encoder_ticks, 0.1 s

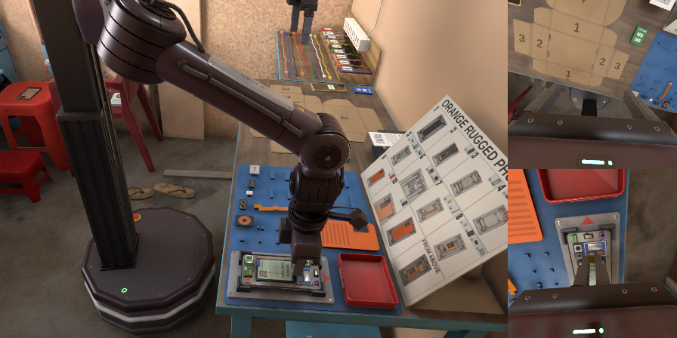R joints 59 80 -86 71 -63 3 93, 386 -585 44, 0 0 -100, -19 -98 0, 9. L joints 118 9 -111 82 -78 30 161, 512 17 314, 0 0 -100, 0 -100 0, 110. Torso joints 797. Base. Camera 199 -1003 607, 16 78 -60, 99 -16 6
2724,2954,1065,2859,1332,2082,3111,9,3393,2156,788,2984,1157,2384,3878,110,797,0,0,2048

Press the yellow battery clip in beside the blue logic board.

2718,2948,1064,2852,1339,2083,3110,5,3393,2155,788,2984,1157,2384,3877,110,797,0,0,2048
